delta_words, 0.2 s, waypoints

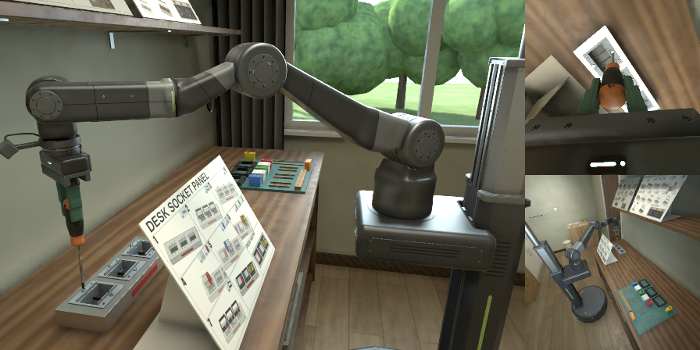R -377 315 709, 0 100 0, -73 0 68, 31. Base. Camera 541, 0 32 95, 100 0 0

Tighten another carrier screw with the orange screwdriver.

R left 1 up 1 away 1 ccw 27 close 9 B500500500
